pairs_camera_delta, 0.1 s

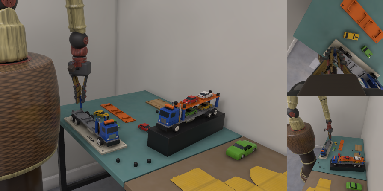R -297 15 1358, -4 94 33, 98 11 -19, 11. Base. Camera 573, 4 -94 -33

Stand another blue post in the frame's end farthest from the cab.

position x=+0 y=+1 z=+1 grip=-10 | base forward=+0 left=+0 turn_left=+0.0
